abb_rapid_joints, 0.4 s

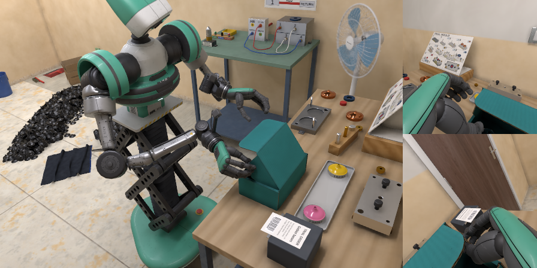R joints 33 29 -57 111 -33 -81 152, 564 -92 989, 88 34 -34, 38 -92 4, 0, tips 16 37 124, 22 52 125, 5 51 123, -12 49 121, -27 50 110. L joints 21 28 -44 137 -30 -91 103, 472 99 1060, 73 -30 -62, -58 -75 -31, 54, tips 15 -12 124, 21 -81 126, 4 -81 125, -13 -82 122, -28 -84 109. Torso joints 301. Base. Camera 966 -758 1651, -56 62 -56, 78 62 -9
T_ROB_R: MoveAbsJ [33.4,29.0,-57.2,110.9,-32.6,-81.3,152.4], vmax, fine, tool0;
T_ROB_R: g_MoveTo 0.0;
T_ROB_R: Set_thumb [15.7,37.0,124.0];
T_ROB_R: Set_index [22.4,51.9,125.4];
T_ROB_R: Set_middle [4.7,51.2,123.1];
T_ROB_R: Set_ring [-12.4,48.8,120.9];
T_ROB_R: Set_little [-27.1,49.6,109.5];
T_ROB_L: MoveAbsJ [21.2,27.6,-43.5,137.2,-29.8,-91.0,103.5], vmax, fine, tool0;
T_ROB_L: g_MoveTo 54.2;
T_ROB_L: Set_thumb [14.8,-12.1,124.3];
T_ROB_L: Set_index [20.9,-81.5,125.6];
T_ROB_L: Set_middle [3.8,-81.2,125.0];
T_ROB_L: Set_ring [-12.6,-81.7,121.8];
T_ROB_L: Set_little [-27.6,-83.8,109.2];
Set_torso [301.0];
Set_base [0.0,0.0,0.0];

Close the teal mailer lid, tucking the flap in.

T_ROB_R: MoveAbsJ [33.5,29.0,-57.3,110.5,-32.2,-81.1,152.0], vmax, fine, tool0;
T_ROB_R: Set_thumb [12.7,48.1,120.0];
T_ROB_R: Set_index [20.5,42.0,121.7];
T_ROB_R: Set_middle [3.9,50.6,123.4];
T_ROB_R: Set_ring [-12.4,48.6,120.8];
T_ROB_R: Set_little [-27.2,49.6,109.5];
T_ROB_L: MoveAbsJ [34.7,24.2,-42.4,133.7,-13.7,-96.8,83.5], vmax, fine, tool0;
T_ROB_L: g_MoveTo 54.4;
T_ROB_L: Set_thumb [14.6,-11.4,124.2];
T_ROB_L: Set_index [20.7,-82.1,125.0];
T_ROB_L: Set_ring [-12.9,-81.6,121.7];
T_ROB_L: Set_little [-27.9,-84.1,108.8];
Set_base [0.0,0.1,0.0];
